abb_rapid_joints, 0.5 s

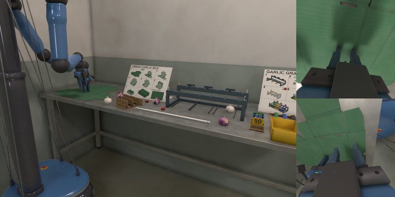R joints -30 -13 113 -3 -88 120, 365 -65 106, 21 7 -98, -98 3 -21, 40. L joints -21 19 60 0 -78 110, 508 49 15, 1 0 -100, 100 -2 1, 30. Torso joints 821. Base. Camera -747 -1230 435, 85 45 -27, 47 -88 1
T_ROB_R: MoveAbsJ [-29.5,-12.6,112.9,-2.6,-87.9,120.5], vmax, fine, tool0;
T_ROB_R: g_MoveTo 40.0;
T_ROB_L: MoveAbsJ [-21.2,19.1,59.8,0.0,-78.4,109.8], vmax, fine, tool0;
T_ROB_L: g_MoveTo 30.2;
Set_torso [821.2];
Set_base [0.0,0.0,0.0];

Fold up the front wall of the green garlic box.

T_ROB_R: MoveAbsJ [-32.5,-12.0,110.0,-2.7,-88.5,123.0], vmax, fine, tool0;
T_ROB_R: g_MoveTo 48.1;
T_ROB_L: MoveAbsJ [-21.2,18.8,57.7,0.1,-76.7,109.7], vmax, fine, tool0;
T_ROB_L: g_MoveTo 30.9;
Set_torso [820.3];
